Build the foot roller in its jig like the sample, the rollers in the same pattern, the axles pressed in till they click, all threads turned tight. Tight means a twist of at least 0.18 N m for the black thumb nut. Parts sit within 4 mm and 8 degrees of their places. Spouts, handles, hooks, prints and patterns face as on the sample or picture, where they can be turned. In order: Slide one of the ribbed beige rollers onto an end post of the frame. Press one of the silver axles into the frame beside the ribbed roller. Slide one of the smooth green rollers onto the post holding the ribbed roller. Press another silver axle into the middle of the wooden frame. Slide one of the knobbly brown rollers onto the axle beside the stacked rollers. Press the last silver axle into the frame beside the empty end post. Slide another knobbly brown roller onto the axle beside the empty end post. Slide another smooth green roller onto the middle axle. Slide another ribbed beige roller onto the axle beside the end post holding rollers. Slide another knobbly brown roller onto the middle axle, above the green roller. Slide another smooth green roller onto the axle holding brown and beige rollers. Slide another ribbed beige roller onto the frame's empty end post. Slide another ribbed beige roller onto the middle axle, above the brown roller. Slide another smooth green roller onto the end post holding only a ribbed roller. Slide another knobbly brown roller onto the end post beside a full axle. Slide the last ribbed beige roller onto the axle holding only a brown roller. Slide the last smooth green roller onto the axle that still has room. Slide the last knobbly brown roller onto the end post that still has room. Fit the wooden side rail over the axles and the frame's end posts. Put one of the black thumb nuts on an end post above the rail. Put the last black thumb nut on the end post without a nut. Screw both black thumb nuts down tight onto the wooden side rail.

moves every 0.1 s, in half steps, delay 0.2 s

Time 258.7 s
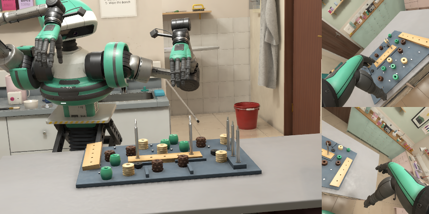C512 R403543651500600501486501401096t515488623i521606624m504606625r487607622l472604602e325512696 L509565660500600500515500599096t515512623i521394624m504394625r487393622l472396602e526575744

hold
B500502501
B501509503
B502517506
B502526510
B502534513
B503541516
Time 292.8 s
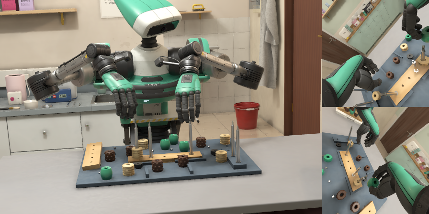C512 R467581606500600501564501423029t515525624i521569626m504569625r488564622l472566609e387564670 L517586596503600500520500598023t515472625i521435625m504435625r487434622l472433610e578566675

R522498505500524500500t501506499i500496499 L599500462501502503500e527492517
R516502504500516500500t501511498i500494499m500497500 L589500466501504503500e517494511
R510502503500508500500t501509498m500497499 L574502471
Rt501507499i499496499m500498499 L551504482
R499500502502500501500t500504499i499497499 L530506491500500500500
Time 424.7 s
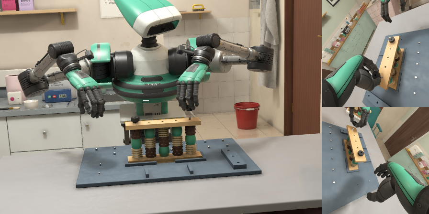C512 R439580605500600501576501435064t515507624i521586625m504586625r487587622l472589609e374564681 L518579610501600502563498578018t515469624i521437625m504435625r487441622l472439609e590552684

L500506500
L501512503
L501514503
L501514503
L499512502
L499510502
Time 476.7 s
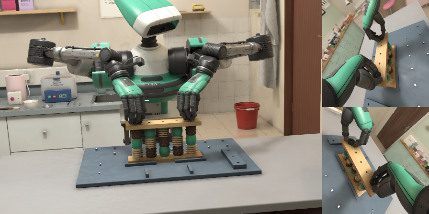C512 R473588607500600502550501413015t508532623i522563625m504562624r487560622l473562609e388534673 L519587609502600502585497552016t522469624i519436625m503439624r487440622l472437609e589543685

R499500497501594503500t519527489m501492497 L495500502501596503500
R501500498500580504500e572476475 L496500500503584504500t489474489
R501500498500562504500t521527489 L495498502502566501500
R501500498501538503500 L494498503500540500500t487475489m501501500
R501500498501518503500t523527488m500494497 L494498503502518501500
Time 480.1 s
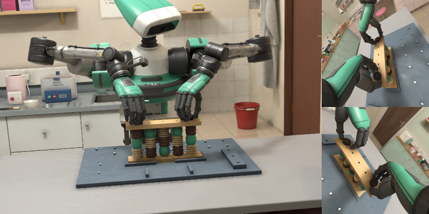C512 R473588607499600501549501413030t514525624i521570625m504570625r487571622l473572609e388534673 L518587609501600502588498548032t516477624i521429626m504431625r487429622l472428609e589543684

R500500500500506500500t501502499i499501500m500501500r500498500l500498500 L502500501500506500500t501492498i499501499m500499499
R500502500500512500500t501511496i499498498m500501498 L500500500500512500500t502482494i499506497m500499499
R500502500500520500500t503523491i499492496m500498497 L498500499500520500500t503473489i499513495m500503498
R500500500500534500500t504528489i500487496m500494497 L497500501500534500500t502476490m500504498
R500500500500554500500t504525490m500493497e531476489 L497500501502556501500t502474490i499517494m500508498r500503500l500503500
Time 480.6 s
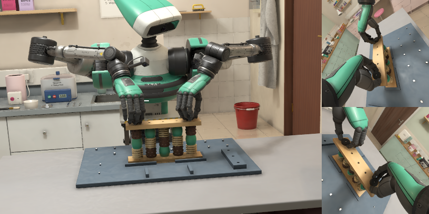C512 R473588607499600501545501411021t514529624i521566625m504565625r487563622l473564609e388534673 L519587610501600502590498544020t515470624i521435625m504435624r487437622l472435609e589544684

R501500498500574500500t505526490i499485496m500490497r500498500l500498500 L496500500502574501500t500475490i500518494
R499500497501586503500t507526490e564466477 L496498498502586501500t497475490m501506498e432510453
R497500496501584503500t511526490 L497498501502586501500i500519494m501504499
R496500500499572502500t515526490 L498498504502572501500
R497498501499550502500 L496498503502550501500t492476491i499521493
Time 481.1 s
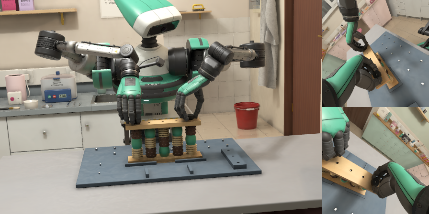C512 R474588608500600501492501400016t507533622i523563624m504564624r487562622l472564609e398528669 L519587609502600501600498491016t521468623i521434625m504440624r487439622l472438609e579548675

R499498502501526503500t518527490 L498498504502526501500
Lt487477490i500521492m501500499
Rt520527489m501495498
R500500500 Lt485478490
Rt513516495i498492497m500497499 Lt494487496i500513496
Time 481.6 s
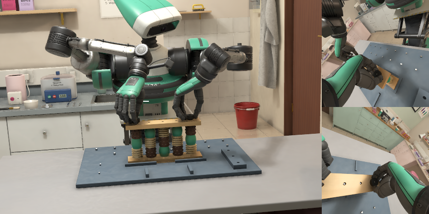C512 R473588607499600501456500410013t505534622i523562624m503562624r487562622l473563609e407526666 L519587609500600502589501455013t525466623i521434626m503441624r487440622l472438609e568549670

Rt502503500i499499500m500499500 Lt498498499i500502499m500501500
Rt500499500i500501500m500501500r500501500l500501500 Lt500501500i499499500m500499500r500499500l500499500
Rt501499500i500502500m500502500r500502500l500502500 Lt499501500i499499500m500498500r500498500l500498500
Rt502499500i500503500m500503500r500503500l500503500 Lt498502500i500498500m500496500r500497500l500497500
Rt502499500i500504501m500503500r500503500l500503500 Lt498502500i500498500m500496501r500497500l500497500
Rt505491500i500510501m500507500r500509500l500508500 Lt495508501i500494500m500490501r500491500l500490500
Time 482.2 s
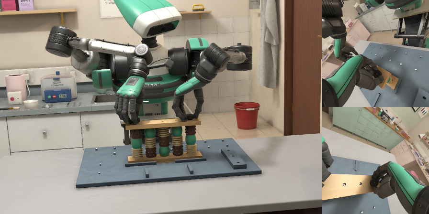C512 R473588607499600501455500410017t503531623i523563624m504564624r487563622l472565609e407526666 L519587609501600502589500455017t526468623i521432626m503441623r487438622l472436609e567549669

Rt508491501i499511501m500506501 Lt492509501i500497500m501489501r500491500
Ri498511501r500505500l500505500 Lt493507501m501493501
Rt505498501i498508500l500502500 Lt495502500i500501500
R498498499t503500501i498506500 L498498499
R500494500 L500492500t498500500
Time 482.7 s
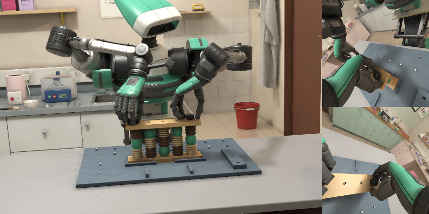C512 R473588607499600501455500410036t512522624i521574625m504571625r487572622l472573609e407526666 L519587610501600502589500454035t518478624i521428626m504428625r487428622l472426609e567549670

R500484500i500501500 L500484500
R498472504500496500500i501496500e495486509 L503474504499498497500
R493464505500492500500e485482515 L506466506499494497500
R485462508501488498500i500495500e474486518 L512462511500486500500
R478464511501482498500i500496500 L519464515500480500500e539480521
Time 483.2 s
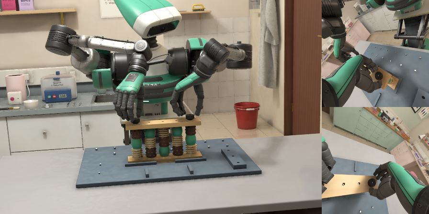C512 R473584608499600501457501410037t514522624i521577625m504571625r487572622l472574609e407524667 L519583610502600502589499455035t515478624i521429626m504428625r487428622l472426609e567547670

R471468516500474500500t501507499i500498500m500498500 L528468519500474500500
R465470520498468499500t501500500i500498500m501500500 L534470525500468500500
R460474520498464499500m500501500 L538474527500464500500
R460474520500464500500m500501500 L536474526498464499500
R460474520500466500500 L536474526500466500500
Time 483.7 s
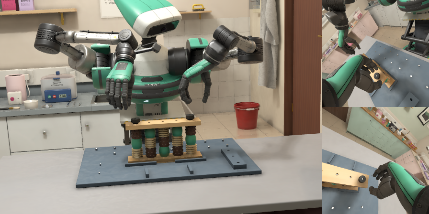C512 R465575611499600501479501402031t515525624i521572625m504571625r487572622l472574609e395523673 L526574615502600502597499477035t515478624i521429626m504428625r487428622l472426609e579543676

R463476519500466500500 L534476525500468500500
R466480516502470501500 L530478520500470500500e539492541
R473484513502478501500 L526482516500476500500e530490537
R484488509501484498500 L517488511500484500500
R490492506501490498500 L510494507500492500500
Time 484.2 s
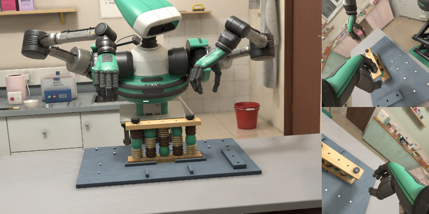C512 R455569616499600501509501400034t515522624i521571625m504571625r487572622l472574609e380528683 L535568621501600502600499508035t515478624i521429626m504428625r487428622l472426609e593542689

hold
hold
hold
L500498500
hold
